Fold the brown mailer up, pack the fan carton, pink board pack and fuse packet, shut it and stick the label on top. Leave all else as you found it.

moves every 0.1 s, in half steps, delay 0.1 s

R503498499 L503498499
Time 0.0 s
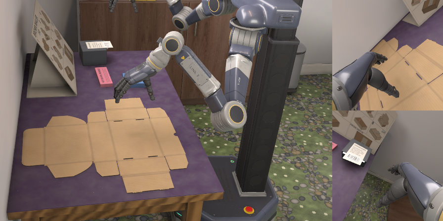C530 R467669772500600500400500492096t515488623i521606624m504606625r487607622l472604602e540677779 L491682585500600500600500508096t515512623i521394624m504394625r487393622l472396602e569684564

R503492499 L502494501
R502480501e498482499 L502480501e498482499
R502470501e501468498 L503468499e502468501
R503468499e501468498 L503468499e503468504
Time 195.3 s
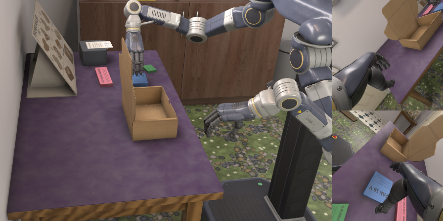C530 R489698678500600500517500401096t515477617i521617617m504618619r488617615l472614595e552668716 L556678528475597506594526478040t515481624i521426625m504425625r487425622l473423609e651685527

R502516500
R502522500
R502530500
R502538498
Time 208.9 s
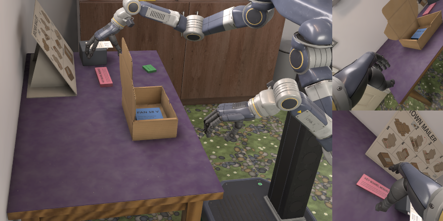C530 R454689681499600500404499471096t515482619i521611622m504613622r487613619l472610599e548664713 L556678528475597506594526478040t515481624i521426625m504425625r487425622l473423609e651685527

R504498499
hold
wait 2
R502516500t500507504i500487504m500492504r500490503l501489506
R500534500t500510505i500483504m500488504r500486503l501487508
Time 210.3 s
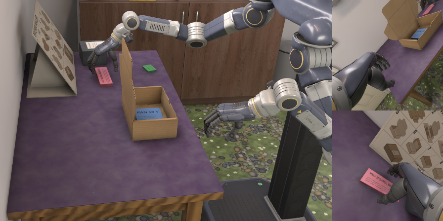C530 R454706681500600500404500472080t515499625i521594626m504596625r487595622l473596607e551672710 L556678528475597506594526478040t515481624i521426625m504425625r487425622l473423609e651685527

R502526500t500499500i500499500m500499500
Rt500496500i500501500
Rt500495499
hold
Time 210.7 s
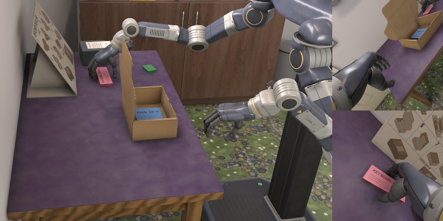C530 R454712681500600500404500472076t515502625i521592626m504594625r487595622l473595607e552674709 L556678528475597506594526478040t515481624i521426625m504425625r487425622l473423609e651685527

hold
R502498500
Rt500506500i500497500m500495500r500495500l500496502
hold
Rt500506500i500497500m500495500r500495500l500496501
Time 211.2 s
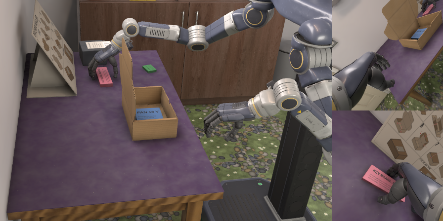C530 R454712681500600500404500472077t515501624i521593626m504593626r487594622l473594607e552674709 L556678528475597506594526478040t515481624i521426625m504425625r487425622l473423609e651685527

Rt500505500i500497500m500495500r500495500l500494501
Rt500505500i500497500m500495500r500495500l500493501
Rt499505500i500497500m500495500r500495500l500493500
Rt499505500i500497500m499495500r500495500l500495500
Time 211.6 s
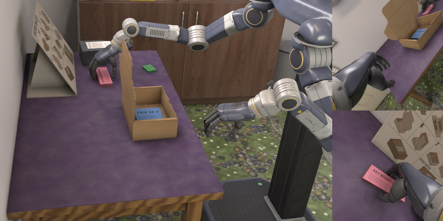C530 R454712681500600500404500472064t516508624i521589626m505585626r487587622l473586609e552674709 L556678528475597506594526478040t515481624i521426625m504425625r487425622l473423609e651685527

Rt500504500i500497500m499495500r500495500l499495500
Rt500504500i500497500m500495500r500495500l499494500
Rt500504500i500497500m500495500r500495500l500495500
Rt500504500i500497500m500498500r500495500l500495500
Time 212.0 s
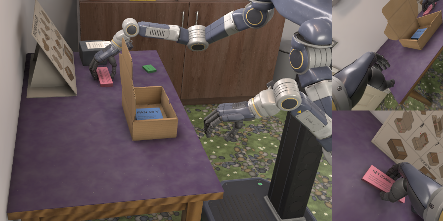C530 R454712681500600500404500472054t515514624i521585626m504580626r487581622l472579609e552674709 L556678528475597506594526478040t515481624i521426625m504425625r487425622l473423609e651685527

Rt500499500i500496500m500500499r500495500l500494500
Ri500496500r501500500
Ri500496500r500501500l500495500
Ri500495500l500495500
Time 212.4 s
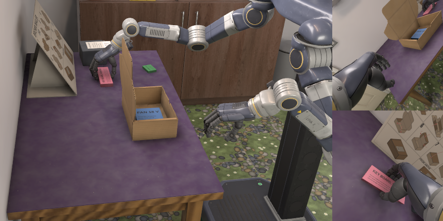C530 R454712681500600500404500472052t515513624i521581626m504579625r487577622l472572609e552674709 L556678528475597506594526478040t515481624i521426625m504425625r487425622l473423609e651685527

Ri500495500l500495500
Rt500502500i500499500l500505500
Rt500509499i500497499m500499500r500499500l500508500
Rt501515499i500495499m500497500r500498500
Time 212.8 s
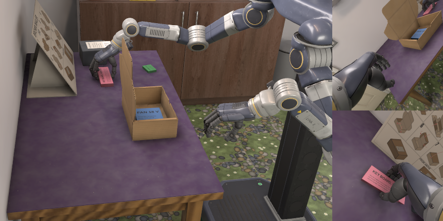C530 R454712681500600500404500472051t515512624i521577626m504579625r487578622l472568609e552674709 L556678528475597506594526478040t515481624i521426625m504425625r487425622l473423609e651685527

Rt501516498i500492499
Ri500491499m500497500r500498500
Rt501515498i500489498m500495499l500499500
Rr500497499
hold
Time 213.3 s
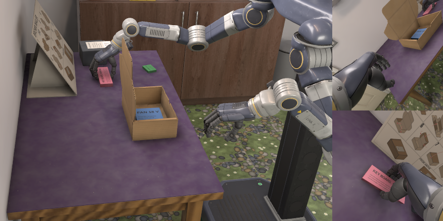C530 R454712681500600500404500472048t515516624i521578625m504578625r487578622l472575609e552674709 L556678528475597506594526478040t515481624i521426625m504425625r487425622l473423609e651685527

hold
hold
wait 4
R502488500
R502470500
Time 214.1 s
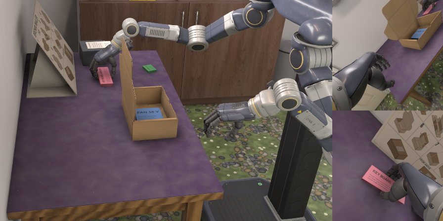C530 R454712681500600500404501472047t515515624i521577625m504577625r487577621l473574609e552674709 L556678528475597506594526478040t515481624i521426625m504425625r487425622l473423609e651685527

R502450500e491478512
R502438500
R502430500
R502424500
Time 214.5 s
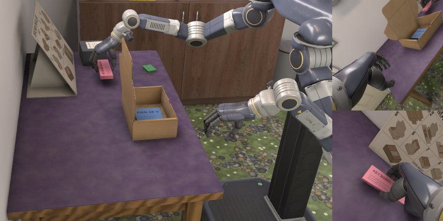C530 R454701681500600500404500472047t515515624i521577625m504577625r487577621l473574609e551671711 L556678528475597506594526478040t515481624i521426625m504425625r487425622l473423609e651685527

R502420500
R500416500
R502432498
R502468498
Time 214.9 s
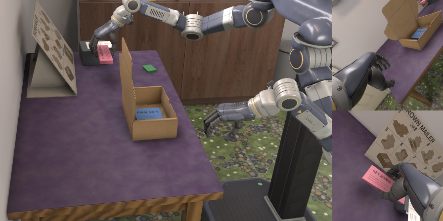C530 R453684681500600500404500472047t515515624i521577625m504577625r487577621l473574609e547663712 L556678528475597506594526478040t515481624i521426625m504425625r487425622l473423609e651685527

R502492500
hold
hold
R540496494500502502500e521518519
R579496484500504502500e539538529
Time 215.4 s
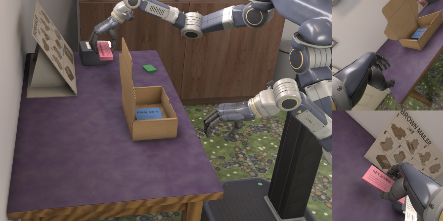C530 R454682681500600500404500472047t515515624i521577625m504577625r487577621l473574609e546661712 L556678528475597506594526478040t515481624i521426625m504425625r487425622l473423609e651685527

R593496469e540542521
R590496452
R588500443498502498500t499516497i499491499r501499500
R584502440
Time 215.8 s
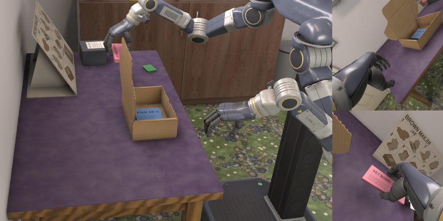C530 R471681674499600500403499474047t515515624i521577625m504577625r487577621l473574609e554670717 L556677529475597506594526478040t515481624i521426625m504425625r487425622l473423609e651685527

R581500436
R574500430500500498500e499514485
R560500421e487504477
R545500414e475500464
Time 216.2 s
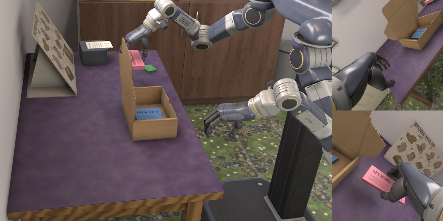C530 R488682660499600500403499475047t514515624i520577625m504578625r488577621l473574609e557676715 L556678528475597506594526478040t515481624i521426625m504425625r487425622l473423609e651685527

R533502405e465494452
R525502401500502500500e461490444
R523502401500502500500t501515498r500498500e460486440
R523502401e463486435
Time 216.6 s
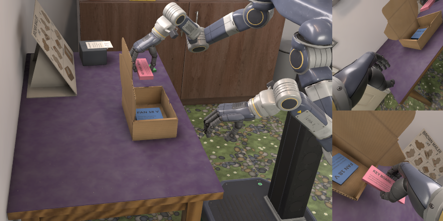C530 R496682640500600500403500476047t514515624i520577625m504578625r488577621l473574609e550675705 L556678528475597506594526478040t515481624i521426625m504425625r487425622l473423609e651685527

R523502401e466484431 L502498500
R525502401e470482428
R525504403e477484427
R521508410498502500500e483488429
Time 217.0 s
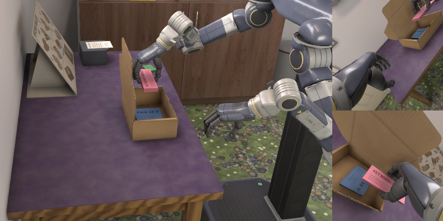C530 R501683618500600500403500476047t515515624i520577625m504577625r488577622l473574609e543671690 L556678528475597506594526478040t515481624i521426625m504425625r487425622l473423609e651685527

R517522430e493498445
R513538450
R508554473
R506566493
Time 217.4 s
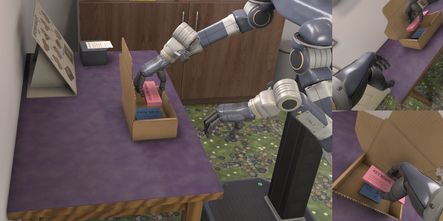C530 R504688602501600500403500477047t515515624i520577625m504577625r488577622l473574609e541671678 L556678528475597506594526478040t515481624i521426625m504425625r487425622l473423609e651685527

R502562502
R502552502
R502542502e512514509
R502532502
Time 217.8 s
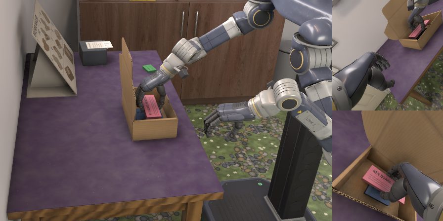C530 R505701600501600500403501477047t515515624i520577625m504577625r488577622l473574609e546677679 L556678528475597506594526478040t515481624i521426625m504425625r487425622l473423609e651685527

R502518502
hold
hold
hold
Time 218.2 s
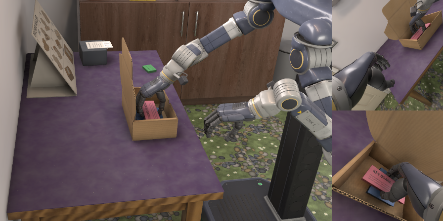C530 R505706600500600500403500477047t515515624i520577625m504577625r488577622l473574609e547679680 L556678528475597506594526478040t515481624i521426625m504425625r487425622l473423609e651685527

hold
hold
R499496504
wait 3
Rt501508500i500495500m500498500r500499500
Rt500499500i500499500m500499500r500499500
Rt500499500i500502500m500502500r500502500l500502500
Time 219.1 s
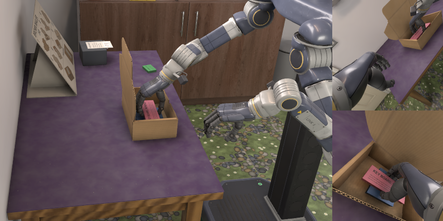C530 R505706601500600500403500477048t515515624i520578625m504578625r488577622l473574609e547679681 L556678528475597506594526478040t515481624i521426625m504425625r487425622l473423609e651685527

Rt500498500i500503500m500503500r500503500l500503500
Rt500497500i500504500m500504500r500505500l500505500
Rt500493500i500507500m500508500r500509500l500511500
Rt500492500i500509500m500509500r500510500l500514499
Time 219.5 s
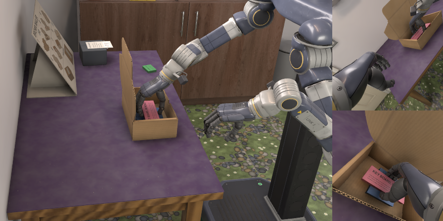C530 R505706600500600500403500477054t515512625i520581626m504581625r488580622l473577609e547679681 L556678528475597506594526478040t515481624i521426625m504425625r487425622l473423609e651685527

hold
Rr500503500
hold
hold
hold
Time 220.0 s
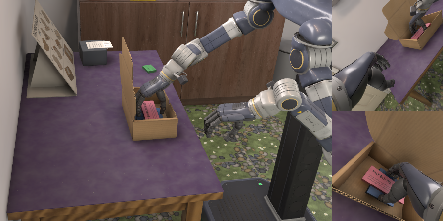C530 R505706600500600500403500477070t515504625i521589626m504589625r488590622l473591608e547679680 L556678528475597506594526478040t515481624i521426625m504425625r487425622l473423609e651685527

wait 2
R502482502
R502450502
R502428502
R502422502
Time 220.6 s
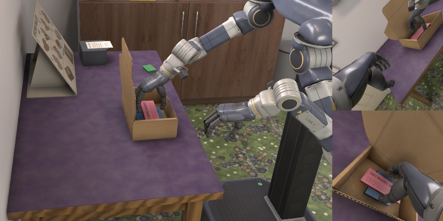C530 R505699601500600499403500477071t515504625i521589626m504589625r488590622l473591608e546677680 L556678528475597506594526478040t515481624i521426625m504425625r487425622l473423609e651685527

R502422502e472458486
R502424502e472454486
R501442525500498500500
R501476564500496500500
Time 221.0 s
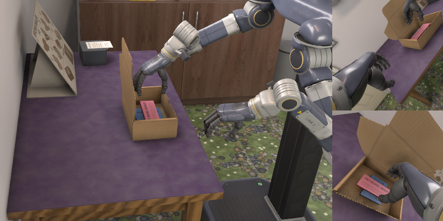C530 R505683601500600499403500477071t515504625i521590626m504589625r488590622l473591608e540669677 L556678528475597506594526478040t515481624i521426625m504425625r487425622l473423609e651685527

R498500594500494500500
R500506602500492500500
R500506602500492500500e535526583
R499506600500492500500e540522580
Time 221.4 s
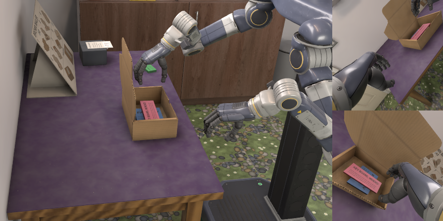C530 R504682620500600499404500472071t515504625i521590626m504589625r488590622l473591608e544673690 L556677528475597506594526478040t515481624i521426625m504425625r487425622l473423609e651685527

R499506600502494500500e546524573
R499506600500494500500e551524566
R499508600500492500500e556522561
R499506600500492500500
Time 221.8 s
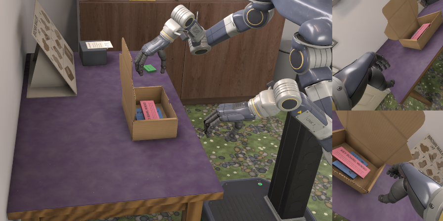C530 R504684642500600499406499467071t515504625i521590626m504589625r488590622l473591608e554678707 L556678528475597506594526478040t515481624i521426625m504425625r487425622l473423609e651685527

R501506600500492498500
R501508598500494498500
R499506598502494500500
R499506600502492500500e552506536
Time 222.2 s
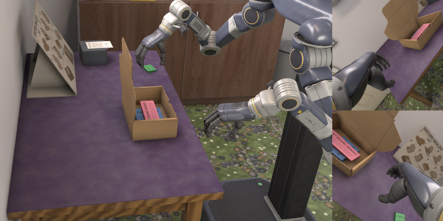C530 R504685664500600499408500462071t515504625i521590626m504589625r488590622l473591608e567683717 L556678528475597506594526478040t515481624i521426625m504425625r487425622l473423609e651685527

R499506600500492500500e550502533
R499506600500494500500e545502526
R499508598500494500500e538500523
R499506598500492500500
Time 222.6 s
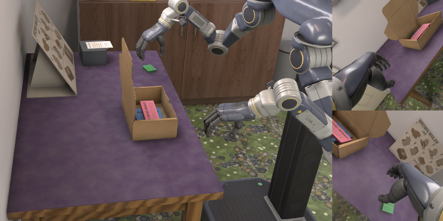C530 R503687685500600500410500457071t515504625i521590626m504589625r488590622l473591608e578684724 L556677528475597506594526478040t515481624i521426625m504425625r487425622l473423609e651685527

R499506600500492500500
R501506600500494500500
R502504576502496500500
R501500535
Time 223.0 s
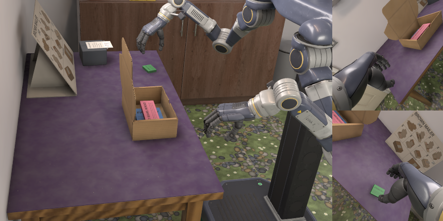C530 R503688707500600499412499452071t515504625i521590626m504589625r488590622l473591608e585683728 L556677528475597506594526478040t515481624i521426625m504425625r487425622l473423609e651685527

R501500506
hold
hold
hold
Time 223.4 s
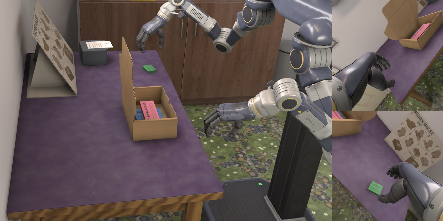C530 R503689709500600500412500452071t515504625i521590626m504589625r488590622l473591608e586683729 L556678528475597506594526478040t515481624i521426625m504425625r487425622l473423609e651685527

hold
R502500498
hold
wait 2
R502526500
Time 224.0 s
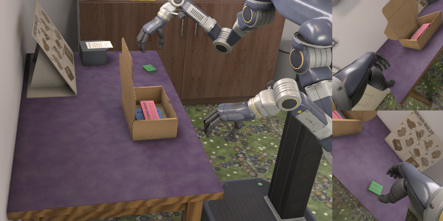C530 R503689709500600500412500452071t515504625i521590626m504589625r488590622l473591608e586683729 L556677528475597506594526478040t515481624i521426625m504425625r487425622l473423609e651685527

R502556500
R500564500e525526481
R500558500
R502552502500500500500
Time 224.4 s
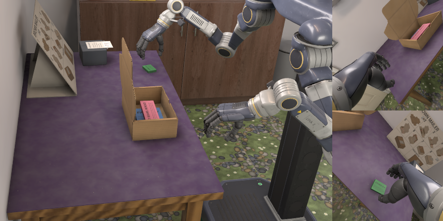C530 R502698708500600500412500452071t515504625i521590626m504589625r488590622l473591608e589687726 L556678528475597506594526478040t515481624i521426625m504425625r487425622l473423609e651685527

R502548500
R502544500
R502540498
R502524500
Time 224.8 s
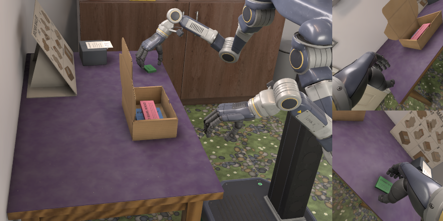C530 R502709709500600500412500452071t515504625i521590626m504589625r488590622l473591608e593692721 L556677528475597506594526478040t515481624i521426625m504425625r487425622l473423609e651685527

R502508500
hold
hold
Rt500504500i500497500m500496500r500496500l500493501
Rt500505500i500496500m500495500r500495500l500492501
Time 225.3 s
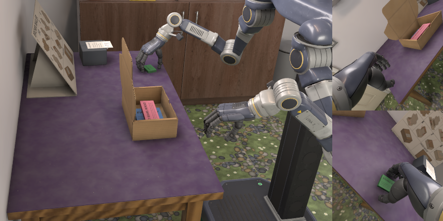C530 R502713709500600500412500452071t515504625i521590626m504589625r488590622l473591608e594693720 L556677528475597506594526478040t515481624i521426625m504425625r487425622l473423609e651685527

Rm500495500r500495500l500493501
Rt500504500i501496500m500495500r500495500l500495500
Rt500504500i501496500m500495500r500495500l500496500
Rt500504500i500496500m500495500r500495500l500496500
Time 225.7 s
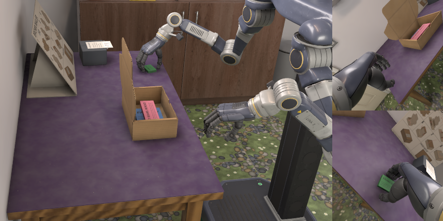C530 R502713709500600500412500452060t515509625i521585626m504583625r488584622l473582609e594693720 L556677528475597506594526478040t515481624i521426625m504425625r487425622l473423609e651685527

Rt500504500i500495500m500495500r500495500l500496500
Rt500504500i500495500m500495500r500495500l500496500
Rt500504500i500495500m500495500r500495500l500496500
Rt500504500i500495500m500495500r500495500l500496500
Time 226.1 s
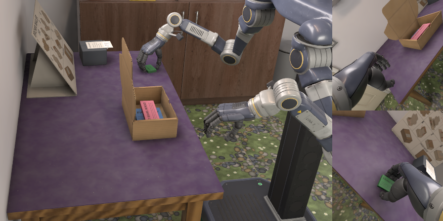C530 R502713709500600500412500452049t515514625i521579626m504577625r488577622l473576609e594693720 L556677528475597506594526478040t515481624i521426625m504425625r487425622l473423609e651685527

Rt500504500i500494500m500495500r500495500l500496500
Rt500505500i500494500m500495500r500495500l500496500
Rt499500500i500494500m501500500r500495500l500496500
Ri500497500m500501500r500499500l500495500
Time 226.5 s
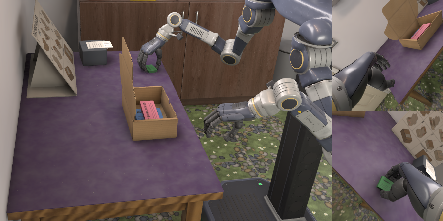C530 R502713709500600500412500452040t515517625i521572626m504572625r488571622l473571609e594693720 L556677528475597506594526478040t515481624i521426625m504425625r487425622l473423609e651685527

Rt500507499i500497499m500498499r500499500l500498500
Rt501515498i500496499m500496499r500499499
Rt501518497i500494498m500495499r500498499
Rt501516497i500493498
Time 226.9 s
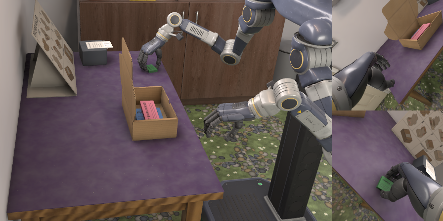C530 R502713709500600500412500452038t515518625i521571626m504571625r488570622l473568609e594693720 L556677528475597506594526478040t515481624i521426625m504425625r487425622l473423609e651685527

Rt501516497i499491498m500495499l499499500
hold
Rt500515497
hold
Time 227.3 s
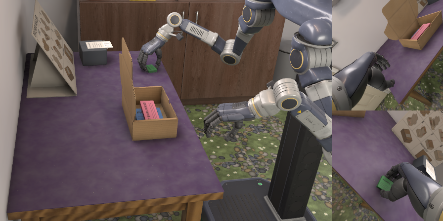C530 R502713709500600500412500452037t516519624i521571625m504571625r488570622l472567609e594693720 L556677528475597506594526478040t515481624i521426625m504425625r487425622l473423609e651685527

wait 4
R502496500
R502480500
R500458500
R500444500
R502436500
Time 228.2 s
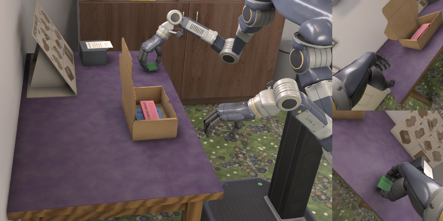C530 R502708709500600500412500452037t516519624i520571625m504571625r487570622l472567609e592692721 L556677528475597506594526478040t515481624i521426625m504425625r487425622l473423609e651685527

R502428500t499515497e479466532
R502422500e474460535
R502418500e470458533
R502422500e469458528
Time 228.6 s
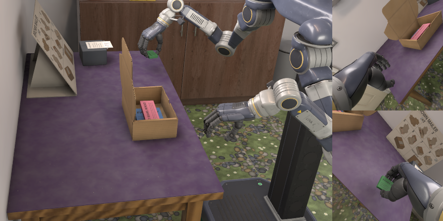C530 R502693709500600500412500452037t515519624i520571625m504571625r487570622l472567609e587685728 L556677528475597506594526478040t515481624i521426625m504425625r487425622l473423609e651685527

R502450500
hold
hold
R502500500
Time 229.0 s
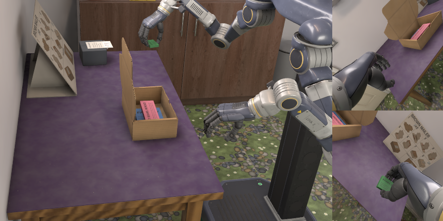C530 R502682709500600500412500452037t515519624i520571625m504571625r487570622l472567609e583679732 L556678528475597506594526478040t515481624i521426625m504425625r487425622l473423609e651685527

R502500492
R502500453500504500500
R503500411500506500500
R505498393500508500500
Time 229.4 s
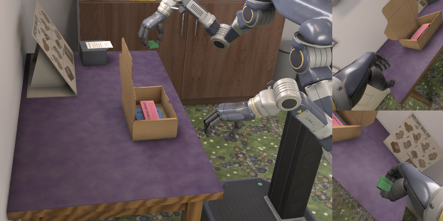C530 R502683705500600500412500453037t515519624i520571625m504571625r487570622l472567609e582680731 L556677529475597506594526478040t515481624i521426625m504425625r487425622l473423609e651685527

R505500391500508500500e468506477
R505500391500508500500e462500477
R505500391500508500500e455498474
R503500390500508500500e448496466
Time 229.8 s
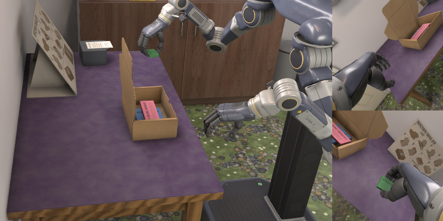C530 R503683681500600500409500458037t515519624i520571625m504571625r487570622l472567609e575681725 L556677528475597506594526478040t515481624i521426625m504425625r487425622l473423609e651685527

R503500390498506502500e445492462
R505498391498506502500
R505500393500508500500
R505500393500508500500
